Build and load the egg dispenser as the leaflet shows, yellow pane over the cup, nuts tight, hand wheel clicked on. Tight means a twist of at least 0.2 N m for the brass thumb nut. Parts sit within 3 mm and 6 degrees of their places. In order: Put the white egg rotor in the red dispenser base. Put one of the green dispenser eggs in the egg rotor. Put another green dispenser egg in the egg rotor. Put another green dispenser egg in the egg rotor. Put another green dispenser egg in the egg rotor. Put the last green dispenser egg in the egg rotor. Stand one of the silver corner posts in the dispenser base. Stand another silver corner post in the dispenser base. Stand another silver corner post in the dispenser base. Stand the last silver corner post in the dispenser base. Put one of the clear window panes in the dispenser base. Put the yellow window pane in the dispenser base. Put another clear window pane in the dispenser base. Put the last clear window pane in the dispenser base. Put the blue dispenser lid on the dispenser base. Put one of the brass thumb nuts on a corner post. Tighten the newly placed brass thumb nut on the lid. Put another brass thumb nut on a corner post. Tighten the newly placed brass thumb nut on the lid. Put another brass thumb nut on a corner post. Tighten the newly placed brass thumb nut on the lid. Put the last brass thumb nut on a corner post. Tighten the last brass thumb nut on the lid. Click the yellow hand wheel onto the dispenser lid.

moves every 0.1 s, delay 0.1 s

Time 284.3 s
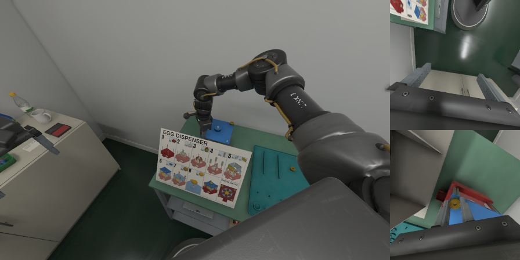C547 R513648381500600500480500598024e558548352 L401580291500600500461500408110e369495240

R501500500500561500500
R501499500500562500500
R501499500500561500500
R501499500500562500500e503509500
R501499500500562500500e501502500
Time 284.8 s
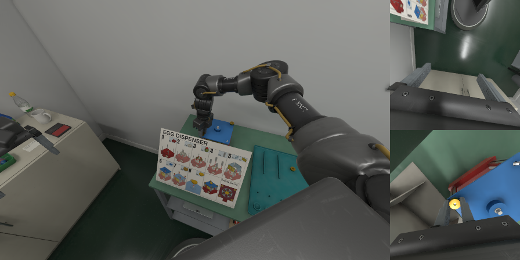C547 R513648381500600500575500567024e561555352 L401580291500600500461500408110e369495240

R501499501500562500500e500499500
R501499501500562500500e499499501
R501499501500562500500e499498501
R501499501500561500500
R501499501500561500500e501500500
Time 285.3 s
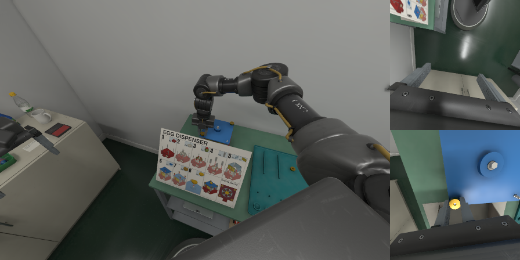C547 R513648381500600500598500478024e561556352 L401580291500600500461500408110e369495240

R501499501500562499500e499499499
R501499500500562499500e498497500
R502499500500562499500e498499501
R502499500500561499500e499498500
R502499500500562499500e499496499
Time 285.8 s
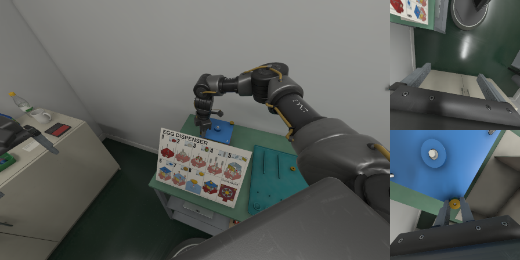C547 R513648381500600500520500402024e561556352 L401580291500600500461500408110e369495240

R502499500500562499500
R502499500500562499500e498498500
R501499500500558500500
R501499500500538500500
R501499500500518500500e500498500
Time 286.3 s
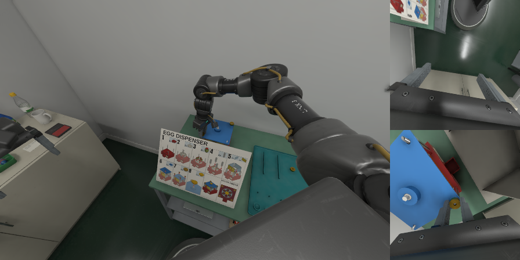C547 R513649381500600500433500426024e561556352 L401581291500600500461500408110e369495240

hold
hold
hold
R501499500500513500500
R501499500500526500500e499499501
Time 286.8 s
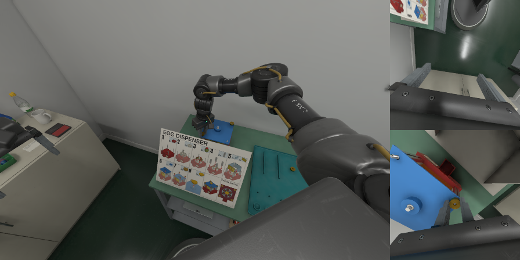C547 R513649381500600500417500445024e561556352 L401580291500600500461500408110e369495240

R501499500500523500500
hold
hold
hold
R501499500500499500510
R501499500500495500508
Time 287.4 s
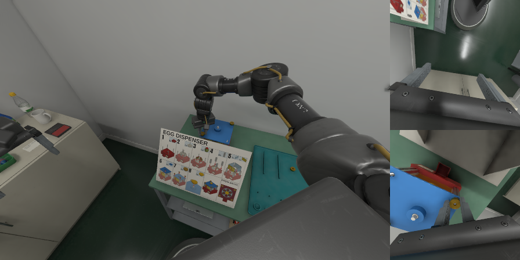C547 R513648381500600500405500468024e561556352 L401580291500600500461500408110e369495240

R501499500500477500500
R500499499500457500500
R499500499500444500500e494485501
R499500499500442500500
R500500500500442500500
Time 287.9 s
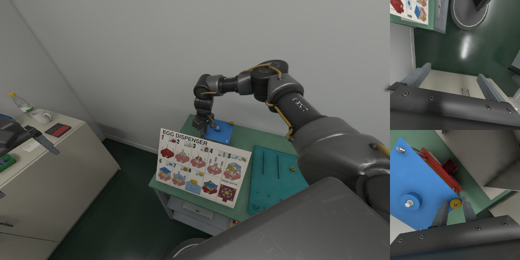C547 R513648381500600500431500428032e560553352 L401580291500600500461500408110e369495240

R500500500500442500500
R500499500500442500500
R500499500500442500500
R500499500500442500500
R500500500500443500500e499498500
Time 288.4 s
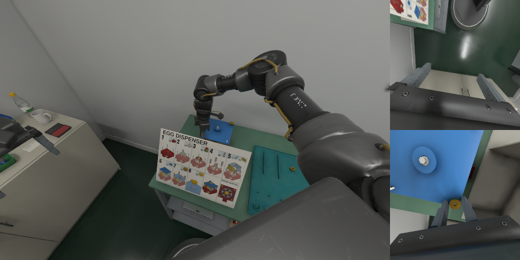C547 R513648381500600500522500402032e557547352 L401580291500600500461500408110e369495240

R500500499500442500500e501502500
R500500500500446500486e503502501
R501500500500464500500
hold
hold
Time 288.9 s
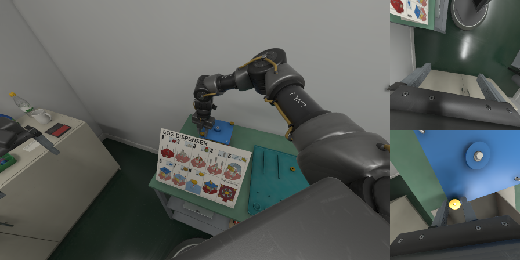C547 R513648381500600500589500454025e557547352 L401580291500600500461500408110e369495240

hold
hold
R501500499500500500493
R501500499500500500504
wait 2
R501500499500520500500
R501500499500540500500
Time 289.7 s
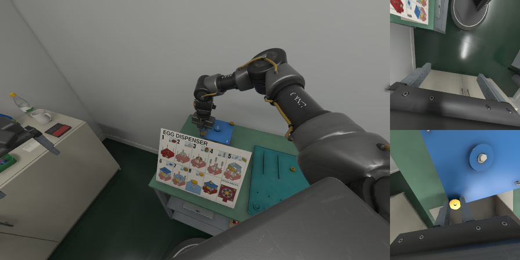C547 R513648381500600500589500455024e557546352 L401580291500600500461500408110e369495240

R501500499500552500500
R501500499500553500500
R500500500500554500500
R500500500500553500500
R500500500500553500500
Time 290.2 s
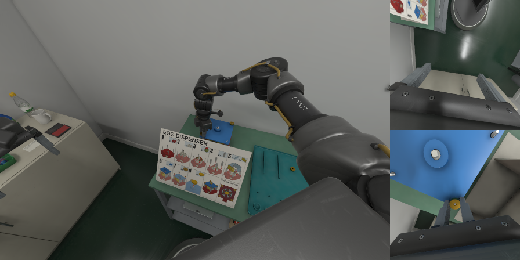C547 R513648381500600500525500403024e560552352 L401580291500600500461500408110e369495240

R500500500500552500500e503508499
R500500500500552500500e500501500
R500500500500552500500
R500500500500553500500e500501500
R501500501500549500500e500498500
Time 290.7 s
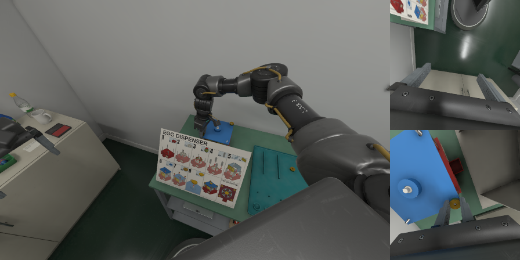C547 R513649381500600500440500420024e561556352 L401581291500600500461500408110e369495240

R501500501500533500500
hold
hold
hold
R501500501500514500500
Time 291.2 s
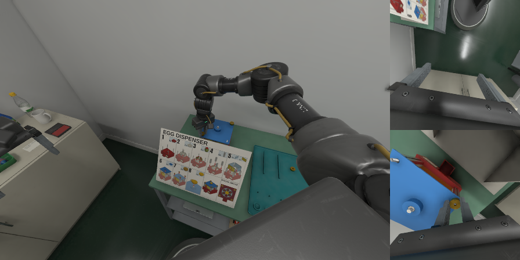C547 R513648381500600500415500448024e561555352 L401580291500600500461500408110e369495240

R501500501500527500500
R501500501500523500500
hold
R501500501500502500500
hold
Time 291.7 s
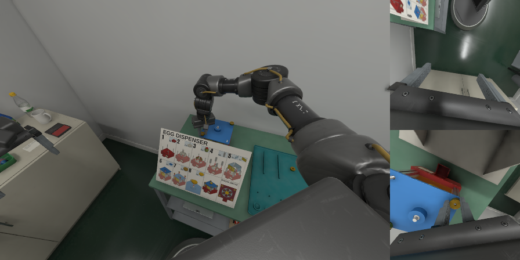C547 R513648381500600500404500471024e561557352 L401580291500600500461500408110e369495240

hold
R501500501500499500510
R501500501500495500508
R501500501500476500500
R500500501500456500500e496488500
R499499500500443500500
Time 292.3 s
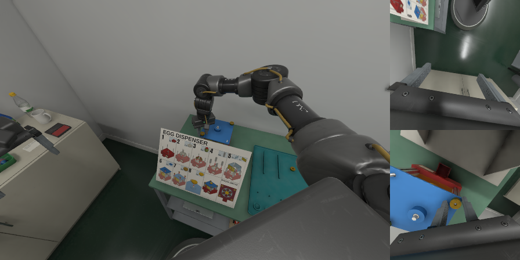C547 R514648381500600500408500462033e561557352 L401580291500600500461500408110e369495240

R500499499500440500500
R500499499500439500500
R501500500500440500500
R500500500500440500500e495486501
R500500500500440500500
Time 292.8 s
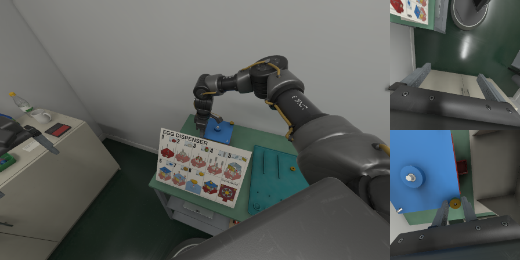C547 R513648381500600500481500402032e559550352 L401580291500600500461500408110e369495240

R500499500500440500500
R500500500500441500500e498494500
R500500500500441500500e502500501
R500500499500440500500
R501500500500440500500e501501500
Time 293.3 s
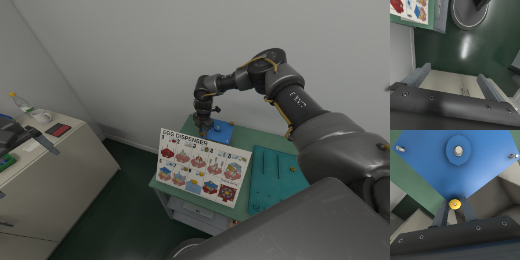C547 R513648381500600500573500432032e557547352 L401580291500600500461500408110e369495240

R500500500500440500500
R500500500500441500500e500499500
R499499500500441500500e500501500
R500500500500441500500
R501500500500440500500e501501500
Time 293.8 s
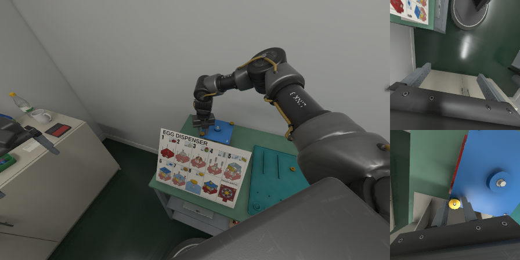C547 R513648381500600500597500526032e557546352 L401580291500600500461500408110e369495240

R500500500500440500500e503501501
R500500500499441500500e502501501
R500500500499440500500e502501501
R500499500500441500500e501501500
R500500499500440500500
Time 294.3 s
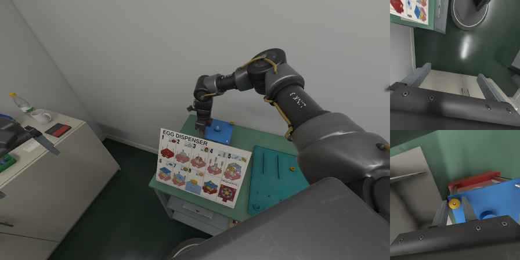C547 R513648381500600500530500595032e557547352 L401580291500600500461500408110e369495240

R500500499500441500500e500500500
R500500500500441500500
R500500500500444500486
R500499500500463500500
R500500500500484500500
